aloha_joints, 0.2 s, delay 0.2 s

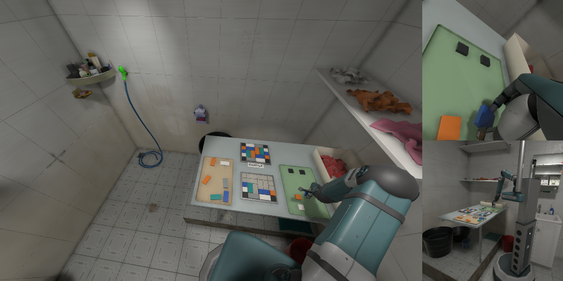R joints 16 61 103 -20 -7, 604 -141 916, -3 -7 -100, 98 -18 -2, 16, tips 15 25 124, 15 70 125, 7 44 69. Torso joints 840. Base. Camera 8 212 1790, 58 34 -74, 50 -86 0
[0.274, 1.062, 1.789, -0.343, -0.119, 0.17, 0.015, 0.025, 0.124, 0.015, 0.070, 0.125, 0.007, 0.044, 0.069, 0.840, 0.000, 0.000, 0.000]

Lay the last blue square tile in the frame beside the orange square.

[0.109, 0.991, 1.874, -0.256, -0.175, 0.01, 0.015, 0.029, 0.123, 0.015, 0.065, 0.124, 0.007, 0.044, 0.069, 0.840, 0.000, 0.000, 0.000]
